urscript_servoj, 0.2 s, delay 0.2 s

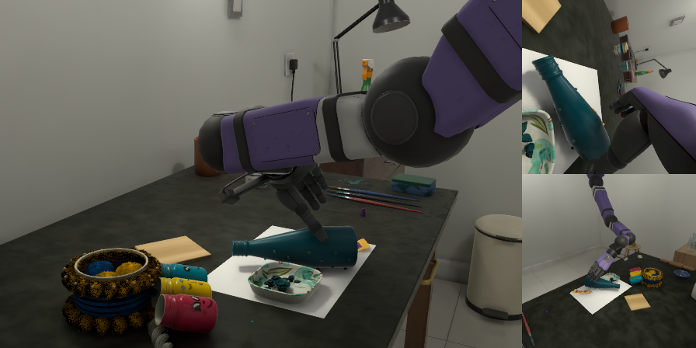R joints 17 39 44 74 -36 -40, 449 -389 83, -49 -34 -81, 51 -86 6, 91, tips 15 -6 122, 21 100 120, 4 101 123, -12 101 119, -28 99 100. Torso joints 295. Base. Camera 166 440 399, 40 -88 -27, -91 -42 3
servoj([0.3004, 0.6753, 0.7731, 1.2879, -0.6269, -0.6924])
rq_move(5)
set_thumb([0.015, -0.006, 0.122])
set_index([0.021, 0.100, 0.120])
set_middle([0.004, 0.101, 0.123])
set_ring([-0.012, 0.101, 0.119])
set_little([-0.028, 0.099, 0.100])
set_torso([0.295])
set_base([0.000, 0.000, 0.0000])

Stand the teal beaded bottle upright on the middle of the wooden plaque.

servoj([0.3256, 0.6754, 0.6277, 1.1675, -0.5721, -0.5248])
set_ring([-0.013, 0.101, 0.119])
set_little([-0.028, 0.099, 0.099])
